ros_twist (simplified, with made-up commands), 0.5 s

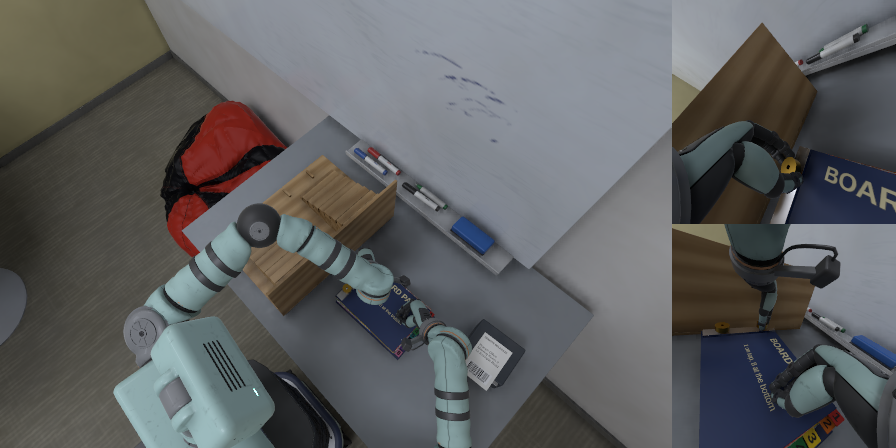R 550 -75 814, -32 39 -87, 77 64 1, 0, tips 13 34 102, 19 41 105, 3 36 100. L 583 77 826, 3 4 -100, -48 -87 -4, 18, tips 14 -24 104, 20 -54 105, 6 -55 105. Base. Camera 307 -203 1872, 26 37 -89, 72 -69 -8

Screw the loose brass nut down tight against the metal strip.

right_twist: {linear: {x: 0.000, y: 0.001, z: 0.000}, angular: {x: 0.00, y: 0.00, z: 0.00}}
right_gripper: {position: 0.001}
right_thumb: {thumb_x: 0.000, thumb_y: 0.000, thumb_z: 0.000}
right_index: {index_x: 0.000, index_y: 0.000, index_z: 0.000}
right_middle: {middle_x: 0.000, middle_y: 0.000, middle_z: 0.000}
left_twist: {linear: {x: -0.002, y: 0.000, z: 0.000}, angular: {x: 0.01, y: 0.01, z: -1.79}}
left_gripper: {position: 0.003}
left_thumb: {thumb_x: 0.001, thumb_y: 0.011, thumb_z: 0.004}
left_index: {index_x: 0.002, index_y: -0.005, index_z: 0.001}
left_middle: {middle_x: 0.000, middle_y: -0.006, middle_z: 0.000}
cmd_vel: {linear: {x: 0.000, y: 0.000}, angular: {z: 0.000}}
